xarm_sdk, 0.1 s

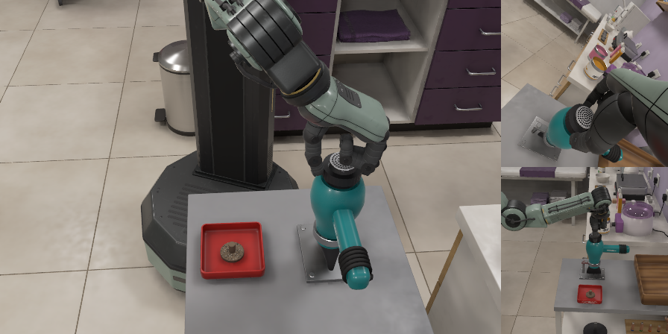R 565 435 222, 0 0 -100, -33 94 0, 33, tips 19 20 149, 20 92 150, 8 53 83, -13 48 74. Base. Camera 1144 485 747, -69 -23 -68, -32 95 0
arm.set_servo_cartesian([565.2, 434.7, 221.7, -179.8, -0.2, -160.5])
arm.set_gripper_position(243)
arm.move_thumb(19.1, 20.2, 148.6)
arm.move_index(19.9, 91.6, 149.9)
arm.move_middle(8.2, 52.9, 82.6)
arm.move_ring(-13.4, 48.2, 73.5)
base.move(0.0, 0.0, 0.0)

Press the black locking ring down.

arm.set_servo_cartesian([564.1, 434.4, 221.7, -179.8, -0.2, -180.0])
arm.set_gripper_position(137)
arm.move_thumb(21.0, 38.7, 145.8)
arm.move_index(22.0, 72.9, 147.0)
arm.move_middle(8.2, 52.9, 78.6)
arm.move_ring(-13.4, 49.2, 70.5)
base.move(-0.1, 0.0, 0.0)
